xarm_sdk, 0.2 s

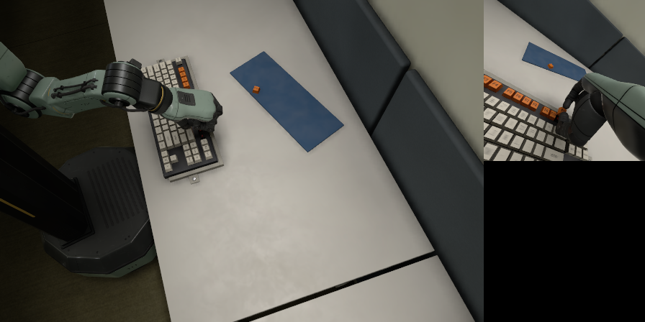R 464 -264 849, 1 0 -100, 96 -27 1, 2, tips 23 40 128, 25 70 131, 8 54 78, -14 51 69. Camera 370 -762 1620, 16 41 -90, 89 -46 -5
arm.set_servo_cartesian([463.6, -264.1, 849.0, 179.6, -0.3, 74.5])
arm.set_gripper_position(17)
arm.move_thumb(22.5, 40.3, 128.4)
arm.move_index(24.5, 69.6, 130.9)
arm.move_middle(8.1, 53.7, 78.2)
arm.move_ring(-14.1, 50.8, 69.0)

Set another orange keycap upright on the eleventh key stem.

arm.set_servo_cartesian([456.2, -267.0, 841.9, 180.1, 0.1, 73.6])
arm.set_gripper_position(0)
arm.move_thumb(23.1, 43.9, 127.4)
arm.move_index(24.4, 66.5, 128.8)
arm.move_middle(8.1, 53.7, 78.1)
arm.move_ring(-14.2, 50.8, 68.9)
